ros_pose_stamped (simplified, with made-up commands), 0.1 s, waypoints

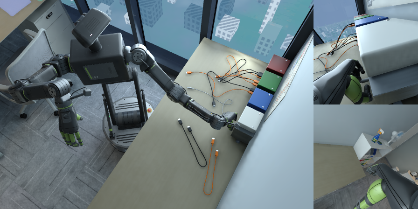R 502 -50 525, 0 0 -100, 100 0 0, 96, tips 15 -12 123, 21 106 124, 4 106 125, -13 107 122, -28 104 102. L 381 739 37, 22 36 -91, 85 -53 -1, 20, tips 15 -23 107, 17 -73 107, 6 -43 71, -10 -42 60, -22 -40 55. Base. Camera 924 322 1526, -45 -3 -89, 10 99 -8
right_pose: {position: {x: 0.5016, y: -0.0498, z: 0.5250}, orientation: {x: -0.707, y: -0.707, z: 0.001, w: 0.000}}
right_gripper: {position: 0.0960}
right_thumb: {thumb_x: 0.0149, thumb_y: -0.0120, thumb_z: 0.1231}
right_index: {index_x: 0.0211, index_y: 0.1057, index_z: 0.1242}
right_middle: {middle_x: 0.0040, middle_y: 0.1063, middle_z: 0.1253}
right_ring: {ring_x: -0.0125, ring_y: 0.1067, ring_z: 0.1216}
right_little: {little_x: -0.0282, little_y: 0.1044, little_z: 0.1022}
left_pose: {position: {x: 0.3814, y: 0.7393, z: 0.0366}, orientation: {x: -0.856, y: -0.472, z: -0.185, w: 0.106}}
left_gripper: {position: 0.0196}
left_thumb: {thumb_x: 0.0151, thumb_y: -0.0232, thumb_z: 0.1067}
left_index: {index_x: 0.0166, index_y: -0.0728, index_z: 0.1071}
left_middle: {middle_x: 0.0065, middle_y: -0.0430, middle_z: 0.0708}
left_ring: {ring_x: -0.0103, ring_y: -0.0420, ring_z: 0.0601}
left_little: {little_x: -0.0217, little_y: -0.0399, little_z: 0.0553}
base: {forward: 0.0000, left: 0.0000, turn_left: 0.000}

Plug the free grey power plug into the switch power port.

right_pose: {position: {x: 0.5023, y: -0.0487, z: 0.5247}, orientation: {x: -0.707, y: -0.707, z: 0.000, w: 0.000}}
left_pose: {position: {x: 0.3656, y: 0.7215, z: 0.0625}, orientation: {x: -0.858, y: -0.468, z: -0.184, w: 0.104}}
left_gripper: {position: 0.0179}
left_thumb: {thumb_x: 0.0164, thumb_y: -0.0240, thumb_z: 0.1067}
left_index: {index_x: 0.0167, index_y: -0.0701, index_z: 0.1080}
left_middle: {middle_x: 0.0065, middle_y: -0.0435, middle_z: 0.0727}
left_ring: {ring_x: -0.0102, ring_y: -0.0403, ring_z: 0.0652}
left_little: {little_x: -0.0216, little_y: -0.0396, little_z: 0.0580}
base: {forward: -0.0004, left: -0.0001, turn_left: 0.000}
